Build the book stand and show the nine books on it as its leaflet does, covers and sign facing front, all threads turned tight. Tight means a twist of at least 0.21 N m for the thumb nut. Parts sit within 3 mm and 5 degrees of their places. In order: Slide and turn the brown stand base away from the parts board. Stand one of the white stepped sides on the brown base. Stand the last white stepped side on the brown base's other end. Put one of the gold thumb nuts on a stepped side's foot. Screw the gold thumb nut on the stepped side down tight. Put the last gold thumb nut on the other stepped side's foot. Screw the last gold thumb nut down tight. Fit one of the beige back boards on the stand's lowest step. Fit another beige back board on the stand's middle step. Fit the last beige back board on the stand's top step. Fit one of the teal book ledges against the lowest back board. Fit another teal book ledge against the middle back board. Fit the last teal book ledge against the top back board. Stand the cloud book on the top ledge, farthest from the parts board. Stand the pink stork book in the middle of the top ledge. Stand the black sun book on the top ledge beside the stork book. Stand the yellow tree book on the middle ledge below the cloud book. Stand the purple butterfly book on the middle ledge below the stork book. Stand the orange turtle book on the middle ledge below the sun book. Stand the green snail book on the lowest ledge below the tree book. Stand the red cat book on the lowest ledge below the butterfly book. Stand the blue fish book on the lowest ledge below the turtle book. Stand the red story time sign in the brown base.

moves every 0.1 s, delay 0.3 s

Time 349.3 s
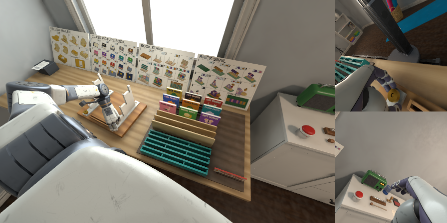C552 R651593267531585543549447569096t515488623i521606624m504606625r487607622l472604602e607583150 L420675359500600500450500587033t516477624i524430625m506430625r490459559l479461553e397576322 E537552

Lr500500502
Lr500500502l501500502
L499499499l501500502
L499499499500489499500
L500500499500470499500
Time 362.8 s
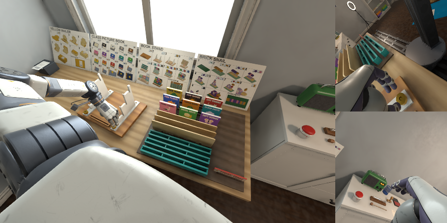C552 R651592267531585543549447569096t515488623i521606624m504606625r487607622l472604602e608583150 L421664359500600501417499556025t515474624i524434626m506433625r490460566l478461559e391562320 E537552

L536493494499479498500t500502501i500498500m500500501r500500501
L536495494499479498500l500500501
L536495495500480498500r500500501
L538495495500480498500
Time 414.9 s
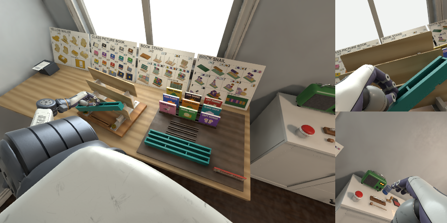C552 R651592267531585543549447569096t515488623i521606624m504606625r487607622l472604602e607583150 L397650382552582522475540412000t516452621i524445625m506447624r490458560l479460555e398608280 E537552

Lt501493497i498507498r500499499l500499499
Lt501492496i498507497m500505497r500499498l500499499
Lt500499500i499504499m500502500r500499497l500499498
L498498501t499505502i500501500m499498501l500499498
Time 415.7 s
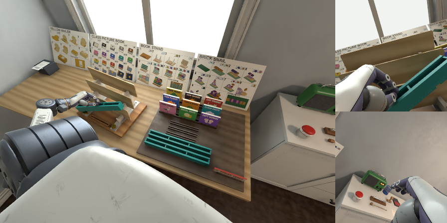C552 R651592267531585543549447569096t515488623i521606624m504606625r487607622l472604602e607583150 L396650382553582522475540412000t516453622i524445626m506447625r490457557l478458552e398608279 E537552

L497502499498496498500t500511501i500493500m501492500r500501504l501502506
L497503498498496498500t500507501r500500503
L497503498498496498500r500500502l500501504
L497503498498496498500r500500502
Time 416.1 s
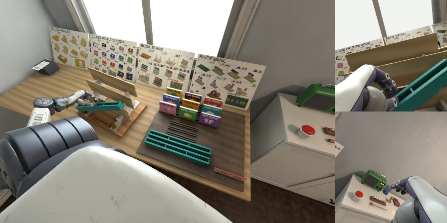C552 R651593267531585543549447569096t515488623i521606624m504606625r487607622l472604602e607583150 L395648382553582522479538410009t515464623i524440625m506440625r490460562l479459554e397607279 E537552

L497502499498496499500r500500502
L497502498498496499500r500500502
L497502498498496498500
L497503498498497498500
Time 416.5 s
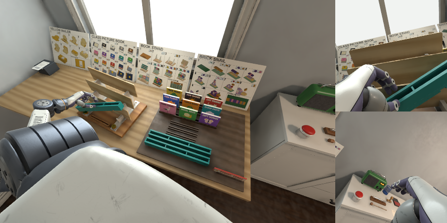C552 R651592267531585543549447569096t515488623i521606624m504606625r487607622l472604602e607583150 L394649381554581523485537408017t515469624i524437625m506437625r490460565l479461559e397607277 E537552

L497503499498497498500
L497503499498496498500
L497502498498496498500
L497502498498496499500e498497495
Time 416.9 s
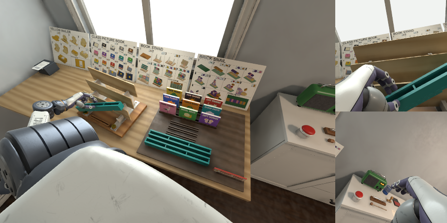C552 R651592267531585543549447569096t515488623i521606624m504606625r487607622l472604602e607583150 L393650380555580524490534407017t515469624i524437625m506437625r490460566l479461560e397608276 E537552

L497502499499497499500
L498501499499498499500
hold
L500500500
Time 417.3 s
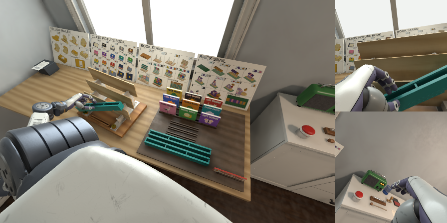C552 R651593267531585543549447569096t515488623i521606624m504606625r487607622l472604602e607583150 L391651380555580524496532405017t515469624i524437625m506437625r490460566l479461560e397608274 E537552

hold
hold
L501504500
L503507499
L503509499
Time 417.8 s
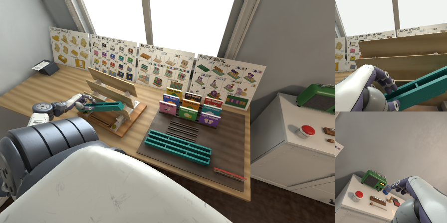C552 R651593267531585543549447569096t515488623i521606624m504606625r487607622l472604602e607583150 L391651380555580525497531405017t515469624i524437625m506437625r490460566l479461560e397607274 E537552

L503509499
L503508499
L503508499t500495500i500504500m500504500
Lm500499500
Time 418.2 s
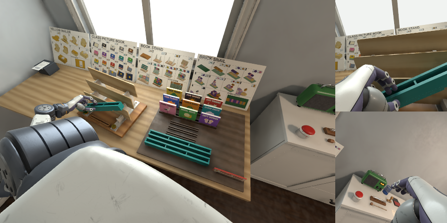C552 R651593267531585543549447569096t515488623i521606624m504606625r487607622l472604602e607583150 L392654379555579525497531405017t515469624i524437625m506437625r490460566l479461560e398608274 E537552

L501503501t500495500i499499500
L501503501t500496500i499498500
Lt500496500
Lt500496500m500499501
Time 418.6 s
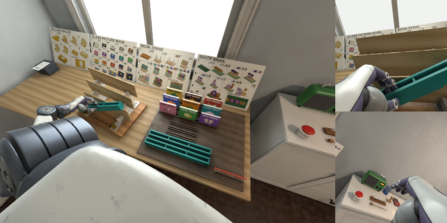C552 R651593267531585543549447569096t515488623i521606624m504606625r487607622l472604602e607583150 L393655380555579525497532405012t515465624i525439626m506438624r490460566l479461560e399609275 E537552

Lt500498499i500503499m500501500
Lt501491496i499508498m500505498r500500498l500500498
Lt501483493i498512497m499509497r500500497l501500497
Lt502481492i498512496m499510496r500500497
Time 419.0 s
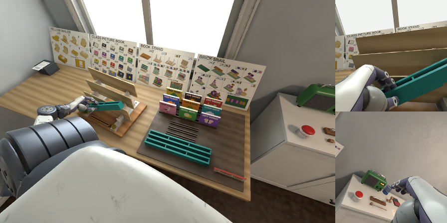C552 R651593267531585543549447569096t515488623i521606624m504606625r487607622l472604602e607583150 L393656380555579525497532405011t515461625i524435626m506435625r490460566l479461560e399610275 E537552

Lr500500497l501499497
Lr500500497
Li499510497r500500497l500500498
Lr500500497l500500498
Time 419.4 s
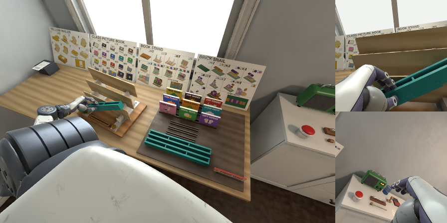C552 R651593267531585543549447569096t515488623i521606624m504606625r487607622l472604602e607583150 L393656380555580525497532405007t515460623i523438625m506438624r490460563l479461557e399610275 E537552

hold
Lr500499497l500499498
L500499500
L500495500
L500491501t502483493r499499499l500499499
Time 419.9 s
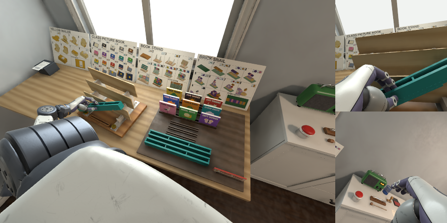C552 R651593267531585543549447569096t515488623i521606624m504606625r487607622l472604602e607583150 L393656380555580525497532405007t515460623i524438625m506438624r490460559l479460553e399610275 E537552

L500487501
L500487500
L500488499r500499499
L500491500
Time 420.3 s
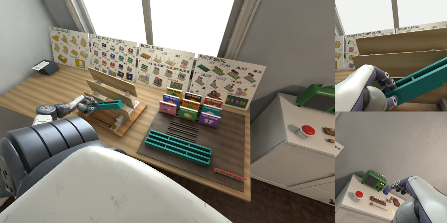C552 R651593267531585543549447569096t515488623i521606624m504606625r487607622l472604602e607583150 L393654380555580525497531405007t515460623i524438625m506438624r490459557l478459552e398609274 E537552

hold
hold
hold
hold
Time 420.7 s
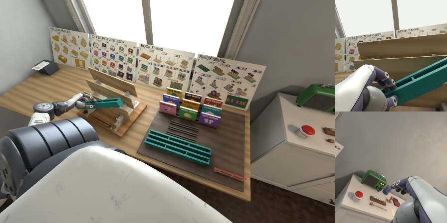C552 R651593267531585543549447569096t515488623i521606624m504606625r487607622l472604602e607583150 L393650380555580525497531405007t515460623i524438625m506438624r490458556l478458551e397608273 E537552

hold
L499499499
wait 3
L501499499502502501500
L501499498504505502500
L501499498505507504500
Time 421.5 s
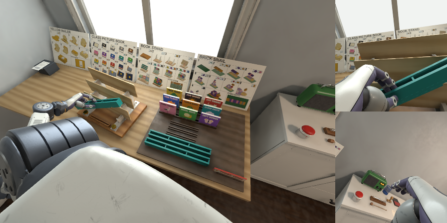C552 R651593267531585543549447569096t515488623i521606624m504606625r487607622l472604602e607583150 L393650380555580525497531405007t515460623i524438625m506438624r490458556l478458551e397607273 E537552

L501499498506508504500
L503500499506508505500
L503502498506507505500
L504504499506506506500
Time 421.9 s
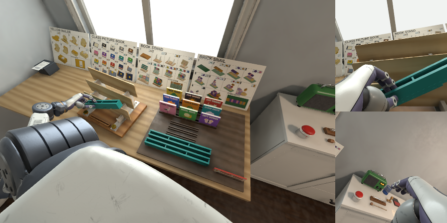C552 R651593267531585543549447569096t515488623i521606624m504606625r487607622l472604602e607583150 L393650379554580525491535407007t515460623i524438625m506438624r490458556l478458551e397608273 E537552

L504505499506504506500
L506506501506503507500
L506508501505502508500
L507509501505502508500
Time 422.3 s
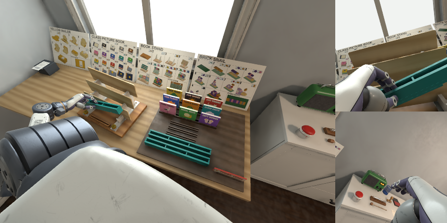C552 R651593267531585543549447569096t515488623i521606624m504606625r487607622l472604602e607583150 L394651378551582526479541411007t515460623i524438625m506438624r490458556l478458551e399609275 E537552

L506510501505501507500e505505495
L506509501505501506500e505505496
L505508501505500505500e505505496
L503504500503500503500e504504498
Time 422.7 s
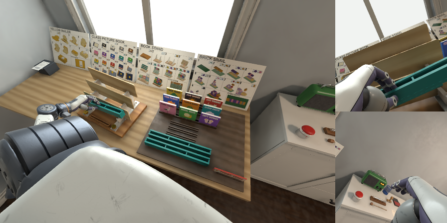C552 R651593267531585543549447569096t515488623i521606624m504606625r487607622l472604602e607583150 L396654379543585530472545415007t515460623i524438625m506438624r490458556l478458551e401611274 E537552

L501501500
hold
hold
L500500500
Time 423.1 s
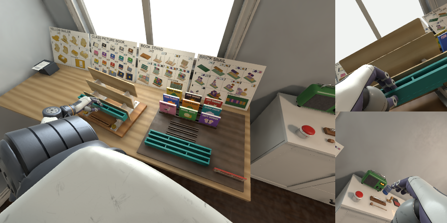C552 R651593267531585543549447569096t515488623i521606624m504606625r487607622l472604602e607583150 L398657380537586535468548418007t515460623i524438625m506438624r490458556l478458551e403613272 E537552

L501502501501500500500
L502504503502501500500
L502505503502501500500
L501504503502500500500
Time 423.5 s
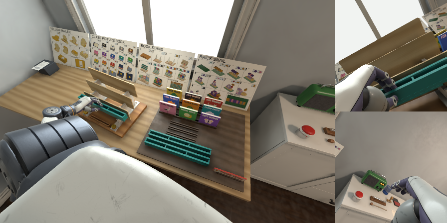C552 R651593267531585543549447569096t515488623i521606624m504606625r487607622l472604602e607583150 L398657380537586535468548418007t515460623i524438625m506438624r490458556l478458551e403614273 E537552

L501504502502500499500
L501505502
L501505501
L500505501501500500500
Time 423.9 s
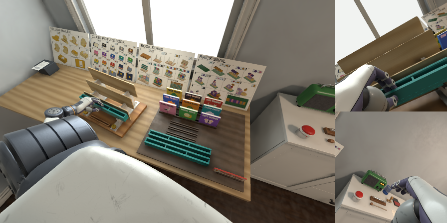C552 R651593267531585543549447569096t515488623i521606624m504606625r487607622l472604602e607583150 L398659381537585537467549420007t515460623i524438625m506438624r490458556l478458551e404615274 E537552

L500505500
L500505500
L500503499
L501502499
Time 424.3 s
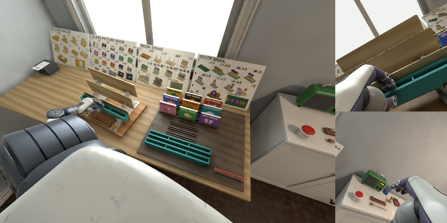C552 R651593267531585543549447569096t515488623i521606624m504606625r487607622l472604602e607583150 L398661382538584538467551420007t515460623i524438625m506438624r490458556l478458551e406616276 E537552

Lt501484494i498511496r500499500
L499500500
hold
L498500501
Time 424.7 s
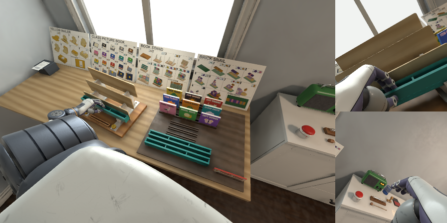C552 R651593267531585543549447569096t515488623i521606624m504606625r487607622l472604602e607583150 L399663382538584539468551421007t515460623i524438625m506438624r490458556l478458551e407616276 E537552

L499500500
L500501499
L500502498
L500503498
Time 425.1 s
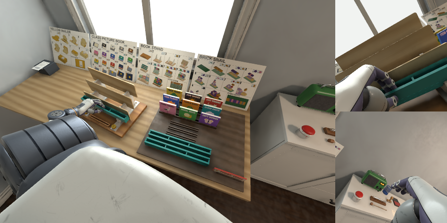C552 R651593267531585543549447569096t515488623i521606624m504606625r487607622l472604602e607583150 L398663382538584539468551420007t515460624i523439625m506438624r490457556l478458551e407616277 E537552

hold
hold
L499500499t501486495i499508497m500506497
L499499498t501495498i500503499m500502499
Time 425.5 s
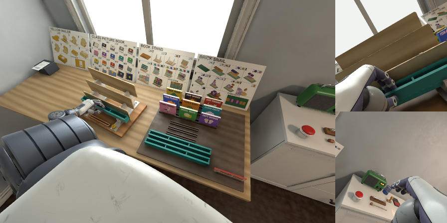C552 R651593267531585543549447569096t515488623i521606624m504606625r487607622l472604602e607583150 L398664382538584539468551421007t515460624i523439625m506438624r490457556l478458551e407617277 E537552

L499498498t500501500i500499500m500499500
L499497498t500502500i500499500m500499500
L500497499
hold
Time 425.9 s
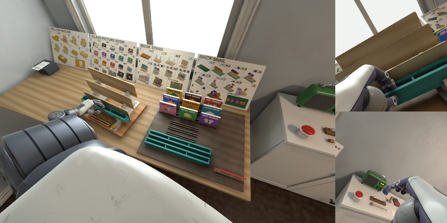C552 R651593267531585543549447569096t515488623i521606624m504606625r487607622l472604602e607583150 L398664381538584539468551421008t515460624i524437625m506437624r490457556l478458551e407617277 E537552

hold
hold
L500495500m500502499
L500490500
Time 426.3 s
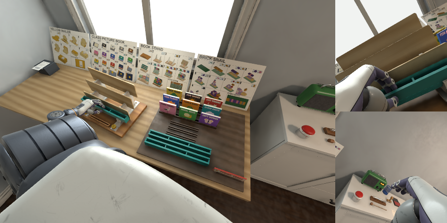C552 R651593267531585543549447569096t515488623i521606624m504606625r487607622l472604602e607583150 L398663381538584539468551421011t515462624i523436625m506435625r490457556l478458551e407616276 E537552

L500486500i500501500
L500487500t500504500i500503500m500501500r500501502l500501501
L500491500t500505501m500502501r500500504l500502504
Lt500505501i500501500r500502505l500501503
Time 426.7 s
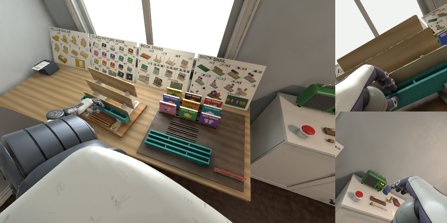C552 R651593267531585543549447569096t515488623i521606624m504606625r487607622l472604602e607583150 L398661381538584539468551421010t515462624i523436625m506437624r490457556l478458551e406616275 E537552

Lm500501501r500501503l501501506
Lr500500502l501501504
Lr500500502l501501504
L500495500t500502500i500499500m500499500r500500502
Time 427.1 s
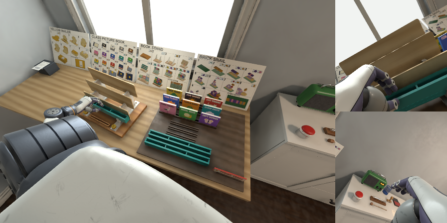C552 R651593267531585543549447569096t515488623i521606624m504606625r487607622l472604602e607583150 L398658381538584539467551421013t515467624i523439625m506439625r490459561l478460555e405615274 E537552

L500486500r500500502l500500501
L499476500m500499500r500500502
L500467499e486488490
L500470498r500501501
